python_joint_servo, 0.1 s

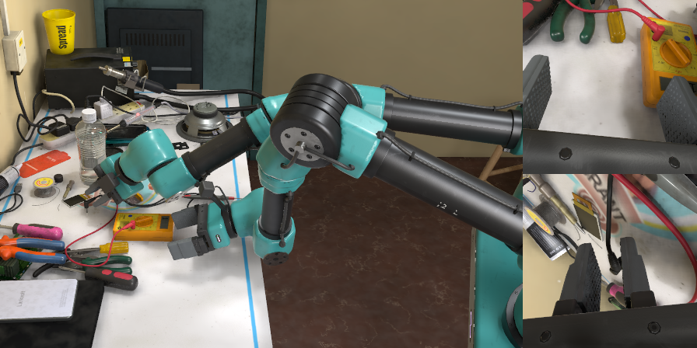R joints -10 84 46 -73 21 171, 968 -38 787, 71 3 -71, -69 27 -68, 21. L joints -8 66 108 -148 73 -23, 737 64 803, 90 29 -32, 31 -95 0, 94. Camera 305 1140 1636, 21 -84 -51, -96 -27 5
right.servo_j([-0.177, 1.459, 0.803, -1.282, 0.358, 2.981])
right.gripper.move(0.021)
left.servo_j([-0.140, 1.148, 1.884, -2.585, 1.272, -0.398])
left.gripper.move(0.094)

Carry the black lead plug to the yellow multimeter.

right.servo_j([-0.176, 1.467, 0.790, -1.274, 0.358, 2.971])
